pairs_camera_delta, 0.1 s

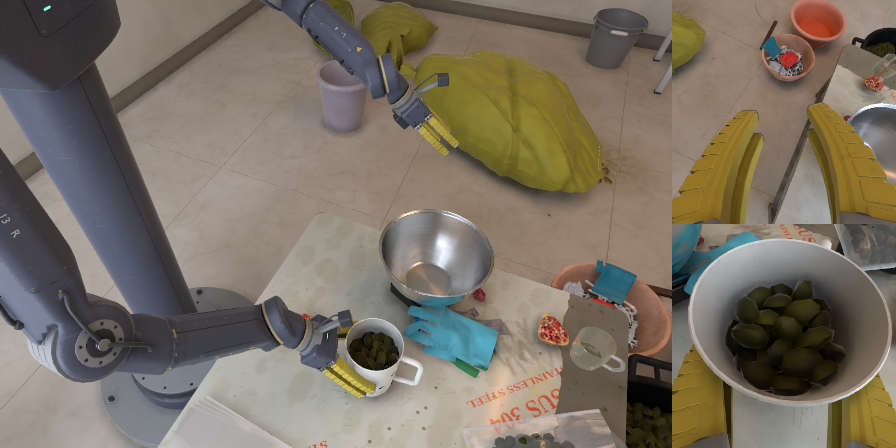R 70 290 965, 81 43 41, -5 73 -68, 100. L 272 -204 1129, 72 53 45, 8 59 -81, 51. Camera 979, 0 -68 -73

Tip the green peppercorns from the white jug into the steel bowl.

R: position x=+5 y=-14 z=-15 rotation rx=+0.0 ry=+0.2 rz=-0.1 grip=-10 | L: grip=-1
